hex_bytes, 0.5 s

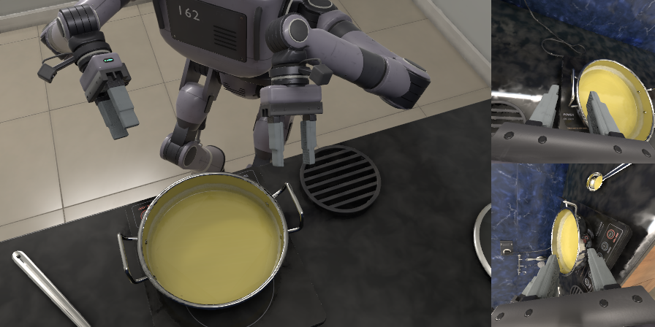R -217 636 516, 41 46 -79, -54 82 20, 46. L 84 635 446, 5 63 -77, -96 -19 -22, 46. Camera 868, 0 83 56, 100 0 0

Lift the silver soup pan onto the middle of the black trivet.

80A80E8CC7838199718368138048CF8DF80773B82E
